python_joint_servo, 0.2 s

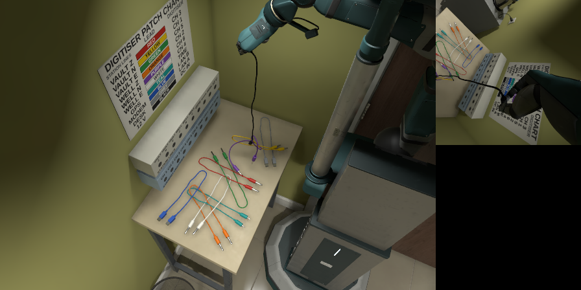R joints -99 -6 86 60 -64, 10 472 1436, 49 39 -78, -81 53 -24, 1, tips 16 35 124, 16 57 125, 7 45 62. Torso joints 713. Base. Camera -654 192 2004, 49 29 -82, 46 -89 -4
arm.servo_j([-1.727, -0.100, 1.498, 1.048, -1.124])
arm.gripper.move(0.001)
arm.move_thumb(0.016, 0.035, 0.124)
arm.move_index(0.016, 0.057, 0.125)
arm.move_middle(0.007, 0.045, 0.062)
torso.move(0.713)
base.move(0.000, 0.000, 0.000)

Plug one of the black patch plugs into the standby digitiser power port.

arm.servo_j([-1.727, -0.100, 1.498, 1.049, -1.124])
arm.gripper.move(0.000)
arm.move_thumb(0.018, 0.064, 0.111)
arm.move_index(0.022, 0.028, 0.110)
arm.move_middle(0.007, 0.045, 0.063)
